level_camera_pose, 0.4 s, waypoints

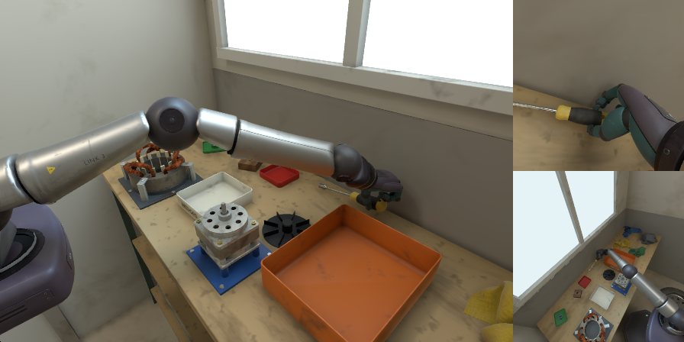R 298 482 619, 17 97 16, 90 -22 38, 36, tips 16 21 126, 22 63 124, 6 81 125, -10 40 66, -21 39 60. Base. Camera 1360, -3 51 86, 100 5 0
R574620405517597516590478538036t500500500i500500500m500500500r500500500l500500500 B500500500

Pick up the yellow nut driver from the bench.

R559591414488598514592505539020t501510498i499490497l500500499
